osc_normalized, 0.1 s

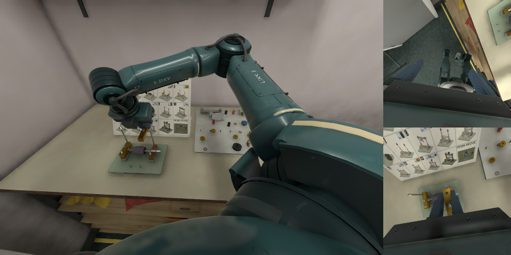R 475 -172 1036, 34 -33 -88, -71 -70 -1, 17. L 305 177 1165, 0 0 -100, 0 -100 0, 110. Base. Head -42 40. Camera 93 -57 1327, 57 -51 -64, -67 -74 0

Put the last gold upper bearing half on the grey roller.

[0.019, -0.017, -0.006, 0.000, 0.000, 0.000, 1.00, 0.000, 0.000, 0.000, 0.000, 0.000, 0.000, -1.00, 0.000, 0.000, 0.000, 0.000, 0.000]
